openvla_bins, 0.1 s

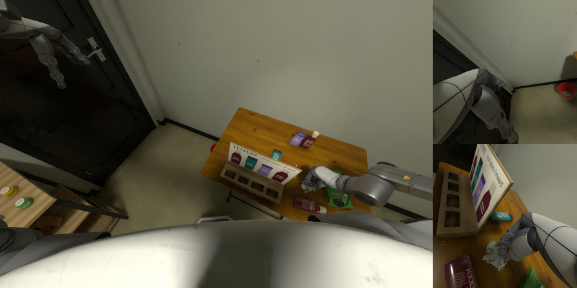R 433 182 676, 2 55 83, -35 -78 52, 0, tips 17 43 135, 26 55 136, 6 53 136, -11 51 132. L -421 -216 426, 0 55 84, 7 83 -55, 104, tips 9 10 133, 25 -112 135, 6 -113 135, -11 -113 131. Base. Camera 768, 0 -55 -84

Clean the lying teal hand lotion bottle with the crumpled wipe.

129 125 134 128 125 122 0 128 128 128 128 128 128 128 128 128 128 128 128 128 128 128 128 128 128 255 128 128 128 128 128 128 128 128 128 128 128 128 128 128 128
